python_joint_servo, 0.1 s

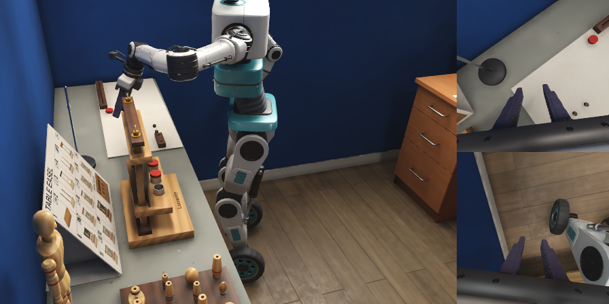R joints -40 26 -16 76 -164 31 14, 19 -341 467, 0 0 -100, 0 100 0, 36. L joints 103 64 -110 121 -106 67 -127, 476 263 961, 37 -5 -93, -15 -99 -1, 45. Torso joints 396. Base. Camera 34 1715 1728, 2 -84 -54, -100 -4 3
right.servo_j([-0.699, 0.447, -0.272, 1.324, -2.854, 0.543, 0.249])
right.gripper.move(0.036)
left.servo_j([1.806, 1.113, -1.912, 2.118, -1.858, 1.168, -2.223])
left.gripper.move(0.045)
torso.move(0.396)
base.move(0.000, 0.000, 0.000)

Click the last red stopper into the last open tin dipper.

right.servo_j([-0.695, 0.446, -0.274, 1.317, -2.853, 0.539, 0.248])
left.servo_j([1.758, 0.930, -1.919, 2.041, -1.902, 1.138, -2.094])
torso.move(0.397)
